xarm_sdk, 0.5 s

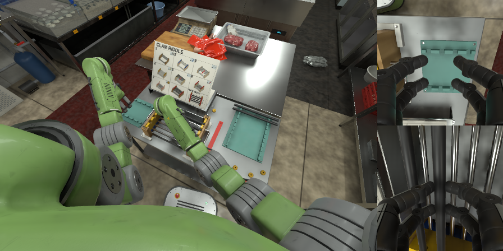R 512 175 89, 33 -8 -94, -91 22 -34, 10, tips 19 -13 146, 18 13 146, -18 13 146, -18 -13 146. L 478 482 167, 0 0 -100, 24 97 0, 34, tips 18 25 147, 18 -25 147, -18 -24 146, -18 25 147. Base. Head 13 60. Camera 99 18 784, 49 11 -87, 23 -97 0
right.set_servo_cartesian([511.7, 174.6, 88.7, -159.9, 0.1, -103.7])
right.set_gripper_position(69)
right.move_thumb(18.5, -13.1, 145.6)
right.move_index(18.4, 13.1, 145.5)
right.move_middle(-18.4, 12.9, 145.6)
right.move_ring(-18.4, -13.4, 145.6)
left.set_servo_cartesian([477.7, 481.8, 167.4, -179.8, 0.0, 166.1])
left.set_gripper_position(227)
left.move_thumb(18.4, 25.1, 147.0)
left.move_index(18.4, -24.5, 146.6)
left.move_middle(-18.4, -24.5, 146.5)
left.move_ring(-18.4, 25.1, 146.7)
base.move(0.0, 0.0, 0.0)
head.move(13.1, 59.9)

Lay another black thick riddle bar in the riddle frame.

right.set_servo_cartesian([511.8, 175.4, 88.7, -159.9, 0.0, -103.7])
right.set_gripper_position(112)
right.move_thumb(18.5, -16.4, 145.8)
right.move_index(18.4, 15.6, 145.8)
right.move_middle(-18.4, 15.4, 145.9)
right.move_ring(-18.4, -15.4, 145.8)
left.set_servo_cartesian([477.8, 482.3, 167.2, -179.8, 0.0, 166.1])
left.set_gripper_position(230)
left.move_thumb(18.4, 24.5, 146.6)
left.move_index(18.4, -25.2, 146.7)
left.move_middle(-18.4, -25.2, 146.6)
left.move_ring(-18.4, 25.5, 146.8)
base.move(0.1, 0.0, 0.0)
head.move(13.0, 59.7)
